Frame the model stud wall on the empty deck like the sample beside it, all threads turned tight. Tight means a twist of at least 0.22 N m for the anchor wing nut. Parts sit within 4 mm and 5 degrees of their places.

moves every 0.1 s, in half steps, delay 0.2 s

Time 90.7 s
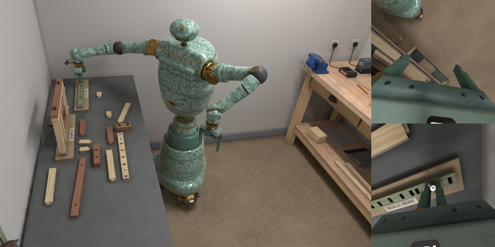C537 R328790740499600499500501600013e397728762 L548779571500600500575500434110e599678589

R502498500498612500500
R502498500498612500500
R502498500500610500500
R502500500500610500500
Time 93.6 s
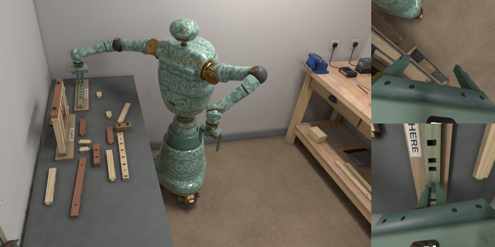C537 R328790740499600499409499459013e396723763 L547779571500600500575500434110e599678589

R502498500500522500500
R502498500500514500500
R502498500500508500500
hold
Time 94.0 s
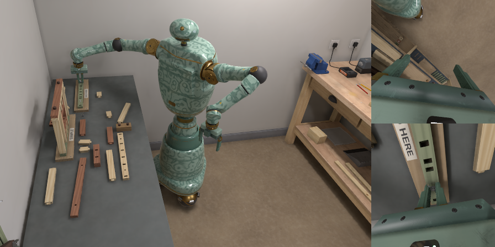C537 R328790740499600499404499473014e396723763 L547779571500600500575500434110e599678589

hold
R502498500500502500528
hold
hold
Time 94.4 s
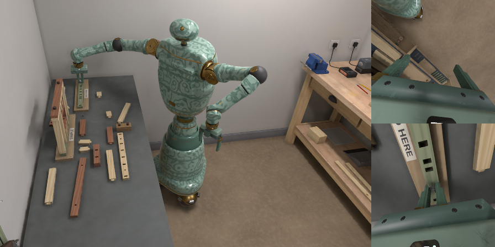C537 R328790740499600499403499474014e396723763 L547779571500600500575500434110e599678589

hold
R498496502
R500488502
R502474500
R502460498500498500500
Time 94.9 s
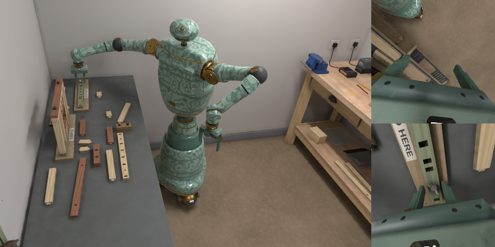C537 R328790740499600499403499475042e396722763 L548779571500600500575500434110e599678589

R504452487500486500497
R510450467500470498500
R516460448500456498500
R518480434500448500500
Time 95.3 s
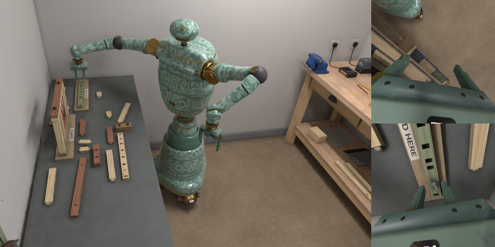C537 R328782739499600499404499471039e397719765 L548779571500600500575500434110e599678589

R520492433500444500500
R520498435498442498500
R517502438500442498500
R517506442500442500500
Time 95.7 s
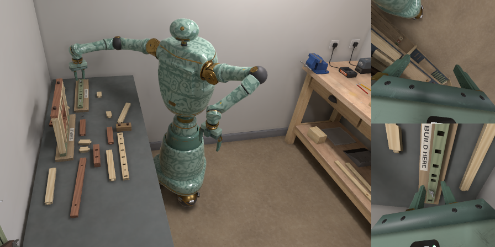C537 R332777726499600500421499438039e395720762 L548779571500600500575500434110e599678589

R518506446500442500500
R518506448500444498500
R516506446500444498500
R514506448500442500500
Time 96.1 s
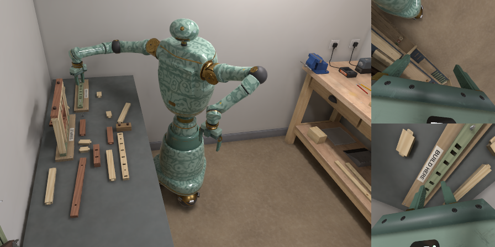C537 R336778713500600499455499410039e394725757 L548779571500600500575500434110e599678589

R515506450500442500500
R515508450500444500500
R515508450500444500500
R515506450500442500500
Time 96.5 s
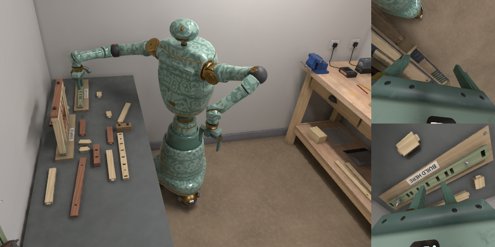C537 R339779702500600500497500400039e392729751 L548779571500600500575500434110e599678589

R515508450500442498500
R516508448500444498500
R516508448500444500500
R516508448500442500500
